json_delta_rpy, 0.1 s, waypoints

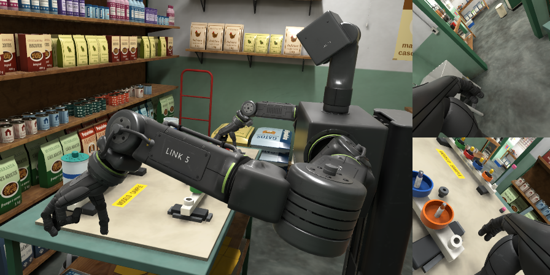R 371 -564 126, 0 1 -100, 99 16 1, 69, tips 13 -2 104, 20 80 106, 5 80 105, -8 34 55, -18 33 50. L 529 408 265, 0 0 -100, -98 -21 0, 69, tips 13 2 105, 20 -80 105, 5 -80 105, -8 -33 55, -18 -33 50. Base. Camera 243 923 598, 14 -95 -28, -99 -16 5

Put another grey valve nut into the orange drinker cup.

{"right": {"position": {"x": -10.2, "y": -38.9, "z": -17.4}, "rotation": {"roll": -0.5, "pitch": -0.2, "yaw": 1.7}, "thumb": {"thumb_x": 0.1, "thumb_y": 0.0, "thumb_z": 0.0}, "index": {"index_x": 0.0, "index_y": 0.6, "index_z": 0.0}, "middle": {"middle_x": -0.1, "middle_y": -0.4, "middle_z": 0.0}, "ring": {"ring_x": -0.1, "ring_y": 0.5, "ring_z": -0.1}, "little": {"little_x": 0.4, "little_y": 0.0, "little_z": -0.2}}, "left": {"position": {"x": 0.0, "y": 0.5, "z": -0.3}, "thumb": {"thumb_x": 0.1, "thumb_y": -0.8, "thumb_z": 0.0}, "index": {"index_x": -0.1, "index_y": 0.5, "index_z": -0.1}, "middle": {"middle_x": -0.1, "middle_y": 0.0, "middle_z": 0.0}, "ring": {"ring_x": -0.1, "ring_y": -0.6, "ring_z": -0.7}, "little": {"little_x": 0.2, "little_y": 0.0, "little_z": 0.1}}, "base": {"forward": -0.3, "left": -0.4, "turn_left": 0.0}}
